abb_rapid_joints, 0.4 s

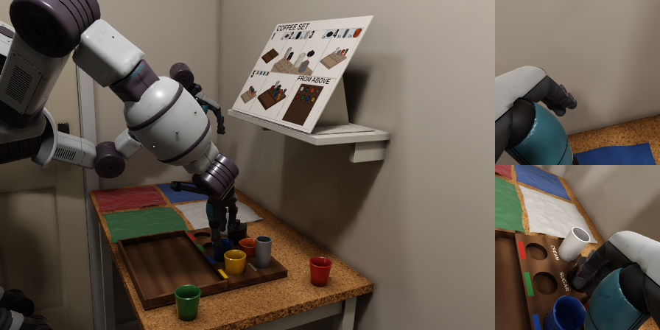R joints 39 130 -54 113 22 32 66, 472 -611 97, 10 6 -99, 83 54 12, 62, tips 21 16 153, 30 99 155, 6 99 155. L joints 96 -10 -27 87 3 -114 30, 839 -112 263, 0 0 -100, -100 0 0, 119, tips 21 13 152, 30 -130 154, 6 -130 154. Torso joints 336. Base. Camera -231 -1388 570, 69 68 -26, 71 -71 4
T_ROB_R: MoveAbsJ [39.3,130.1,-53.7,113.3,22.1,32.0,65.7], vmax, fine, tool0;
T_ROB_R: g_MoveTo 62.3;
T_ROB_R: Set_thumb [21.2,16.5,153.4];
T_ROB_R: Set_index [30.1,99.2,154.7];
T_ROB_R: Set_middle [5.5,99.2,154.7];
T_ROB_L: MoveAbsJ [95.7,-9.9,-26.7,86.9,3.3,-113.7,29.6], vmax, fine, tool0;
T_ROB_L: g_MoveTo 119.0;
T_ROB_L: Set_thumb [21.4,13.5,151.9];
T_ROB_L: Set_index [29.9,-129.6,153.6];
T_ROB_L: Set_middle [5.8,-130.1,154.5];
Set_torso [336.1];
Set_base [0.0,0.0,0.0];

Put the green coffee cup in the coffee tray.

T_ROB_R: MoveAbsJ [44.7,134.3,-61.9,114.6,23.5,34.7,64.7], vmax, fine, tool0;
T_ROB_R: g_MoveTo 82.1;
T_ROB_R: Set_thumb [21.1,6.3,153.4];
T_ROB_R: Set_index [30.1,108.4,154.7];
T_ROB_R: Set_middle [5.5,108.3,154.7];
